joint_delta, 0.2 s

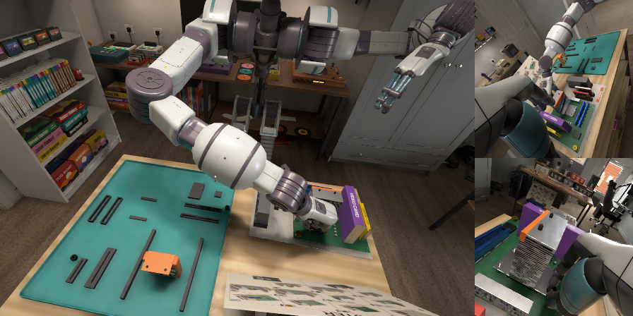R joints 106 13 -104 85 112 -39 -30, 627 241 59, -14 6 -99, -1 100 6, 1, tips 21 43 153, 25 73 154, 9 56 79. L joints 121 119 -71 139 118 -74 -17, 331 429 385, 0 0 -100, -77 64 0, 119, tips 21 12 152, 34 -127 155, 9 -129 155. Torso joints 479. Base. Camera 1056 16 694, -74 -7 -67, -15 99 7

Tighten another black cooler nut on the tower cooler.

R518504473523469547577499t507518494i502483494m500500500 L500501500500500500499500t501500500i500498500m500499500 B500500500
